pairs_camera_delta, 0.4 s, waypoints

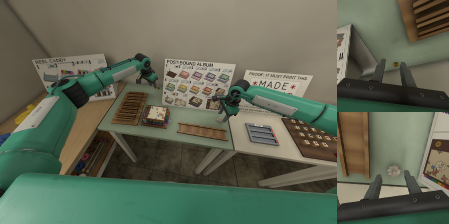R 326 26 678, 0 63 78, -9 -77 63, 52. L -112 -192 809, 16 43 89, -78 -49 38, 34. Camera 1391, 0 -64 -77

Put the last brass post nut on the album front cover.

R: position x=+0 y=+0 z=+0 | L: position x=+27 y=-25 z=+63 rotation rx=+3.1 ry=-4.6 rz=-11.4
